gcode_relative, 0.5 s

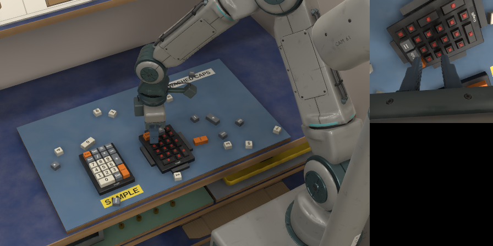R 487 179 69, 0 1 -100, -91 41 0, 28. Camera -366 642 1104, 58 -38 -72, -52 -85 3

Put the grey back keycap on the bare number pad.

G91 G1 X-62.2 Y91.1 Z0.7 A0.1 B0.3 C-55.9 S28.0
